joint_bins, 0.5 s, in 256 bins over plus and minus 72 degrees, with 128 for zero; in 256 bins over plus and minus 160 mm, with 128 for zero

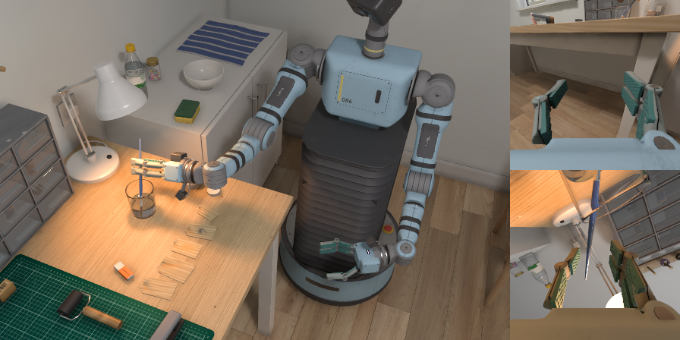R joints 63 8 40 -75 -86 104, 551 -508 892, 1 -98 -18, 89 -7 46, 50. L joints 18 4 59 96 -64 78, 492 43 649, 47 -88 -7, -88 -47 0, 91. Torso joints 147. Camera 1392 184 1846, -68 -28 -68, -39 92 0

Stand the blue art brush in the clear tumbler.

128 116 136 120 117 121 161 128 128 128 128 128 128 193 128
